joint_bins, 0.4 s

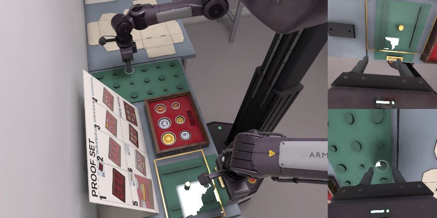R joints -1 3 21 83 -28 -82 15, 422 -343 49, 0 0 -100, -15 -99 0, 53. L joints 74 66 -123 110 -45 -21 118, 314 308 99, 0 0 -100, -15 -99 0, 81. Torso joints 942. Base. Camera 562 462 822, -21 -55 -81, -93 37 -1

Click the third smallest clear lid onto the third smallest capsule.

128 128 127 128 129 128 128 122 128 128 128 128 128 128 128 188 128 128 128 128
